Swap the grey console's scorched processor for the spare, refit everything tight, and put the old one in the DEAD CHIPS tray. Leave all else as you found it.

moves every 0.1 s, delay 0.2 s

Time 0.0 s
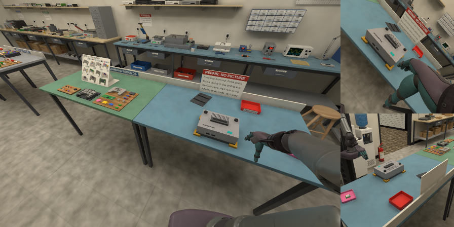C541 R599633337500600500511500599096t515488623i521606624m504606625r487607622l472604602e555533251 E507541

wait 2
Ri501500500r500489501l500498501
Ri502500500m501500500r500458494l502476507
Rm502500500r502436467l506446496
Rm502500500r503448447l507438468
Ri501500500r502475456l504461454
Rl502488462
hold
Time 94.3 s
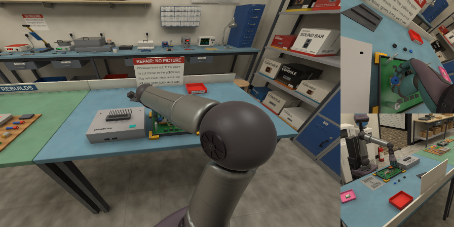C537 R485608380500600500540500592020t515528624i524563626m506563625r490540566l479539560e524534282 E476537

Rt500501500i500498499m500499500
R501500499t500509498i499494498m500497498r500500499l500500499
Rt501516496i499491498m500495497r500500497l500500497
Rt501516495i499491497m500494497l501500497
Ri499491497m499493497r500500497
Ri498490497r500500497l501501497
hold
Rt502515496m500494498r500500497
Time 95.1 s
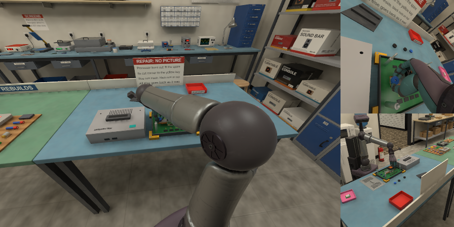C537 R485608380500600500540500592017t515529624i524562626m506561625r490540563l479539557e524534282 E476537

Rr500500497l500500498
hold
Rr500501497l500500498
R501499500500497500500
R501500499500484500500
R501500499500468500500r499501499l500501499
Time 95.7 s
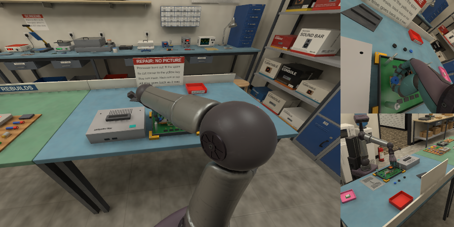C537 R485608380500600500540500592017t515529624i524562626m506560625r491541558l479540552e524534281 E476537

R501500499500456500500
R501500499500452500500t501517495r499501499
R501500499501452500500t501518495i498488496m500493497r500502499l500501499
R501500499501453500500t501521493i498486495m500491496
R502500499501452501500
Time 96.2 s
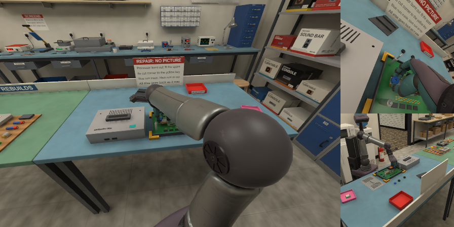C537 R485608380500600499496501600017t516530624i524563626m506561625r490542556l479541551e524533274 E476537

R501500500500451501500e513501516
R501500500500449501500
R501500499500442501500
R501500499500435501500t501517495i498488496m500492497
R502500499500445501500t500507498i499495499m500497499e536513548
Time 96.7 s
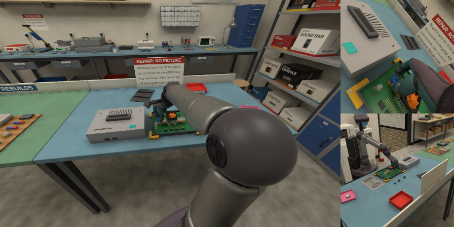C537 R485608380501600499437501577016t516530624i524562626m506560625r490543556l478542551e528534280 E476537

Rt500499500i500501500m500501500
R502500499500497501500t500497500i500503500m500503500
R502500499500526501500t500496500i500504500m500504500
R501500499500547500500
R501500498500556500500t500499500
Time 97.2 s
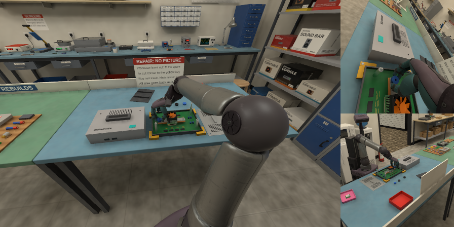C537 R485608380500600500407500538021t516528624i525565626m506563625r490543556l478542551e535536289 E476537

R500499499501557500500i499502499m500502500r500499502l500499501
R500499499501553501500i499501499m500502500r500498506l500498505
R500498499501550501500t499501500r500498506
R500498499501547500500r500499503
R500498500501547500500i500499500r500500502l501499503
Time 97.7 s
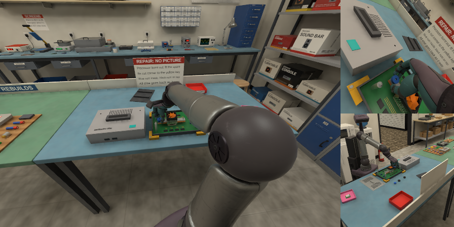C537 R485609380501600499454501589026t516526624i524568625m506567625r490542559l478540553e525533275 E476537

R501498503501539500500r500500502l501499503
R506498509501520500500
R510499514501501500500r500500502
R512499516501490500500r500500502l500500501
R510499517501490500500
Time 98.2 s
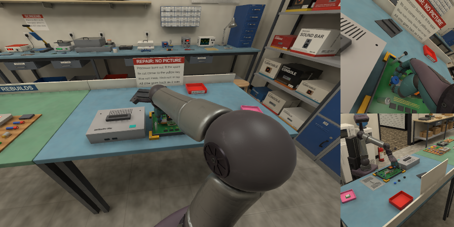C537 R486608381500600499501501600028t515524625i524567625m506567625r490541563l479538558e525534276 E476537

R505499518500496501500t500506499l500501501
R500500517500504501500t501508499r500499501
R495500514500513501500t502509499
R490500510500520500500t504508499
R487499504500523500500t505506499
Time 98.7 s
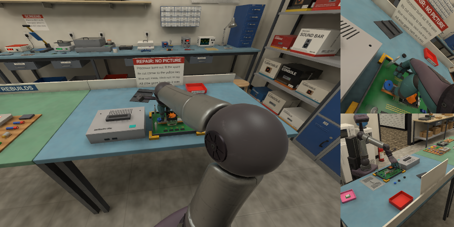C537 R488608388500600500497501600027t512525624i524567625m506567625r490540566l478539559e526534282 E476537

R486499498500523500500
R487499491501520500500t505499501
R491500488501515500500t504496501
R495500490t502495502
R499500493t500493502
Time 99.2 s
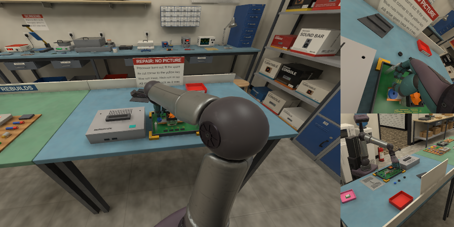C537 R484608388500600500523500597019t517533623i524567625m506567625r490540566l479539559e524535286 E476537

Rt499492502
Rt497492501
Rt496492501
Rt495492501
Rt494493501
